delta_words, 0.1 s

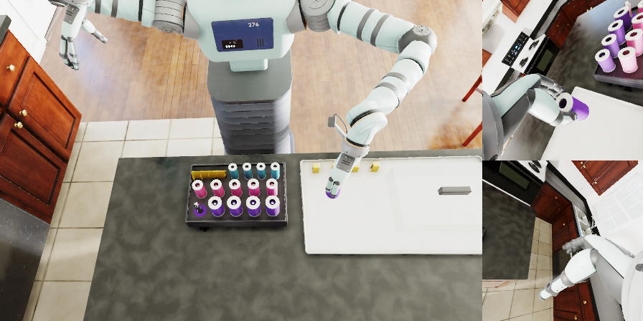R -428 580 633, 0 100 0, -58 0 -82, 81, tips 13 -10 103, 18 89 104, 3 90 105. L 167 863 386, 0 100 0, 47 0 88, 33, tips 13 -17 104, 18 -62 105, 4 -63 105. Base. Camera 1046, -8 88 47, 100 10 0

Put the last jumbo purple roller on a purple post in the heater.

R right 0 L left 53 near 2 tipaway 0 close 15t501488497i499508499m500505499 B500500500
